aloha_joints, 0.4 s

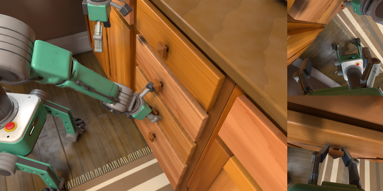R joints 74 -12 21 44 24 7 -58, 646 9 485, 55 33 -77, 52 -85 0, 33. L joints 128 -9 21 104 -27 -27 44, 457 117 724, 0 0 -100, 0 -100 0, 116. Torso joints 178. Camera 623 -511 1188, -3 65 -76, 100 8 4
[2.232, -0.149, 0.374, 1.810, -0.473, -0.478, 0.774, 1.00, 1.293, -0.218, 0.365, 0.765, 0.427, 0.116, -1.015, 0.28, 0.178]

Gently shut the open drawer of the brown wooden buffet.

[2.231, -0.147, 0.374, 1.811, -0.474, -0.477, 0.774, 1.00, 1.293, -0.207, 0.386, 0.777, 0.409, 0.125, -1.017, 0.63, 0.178]
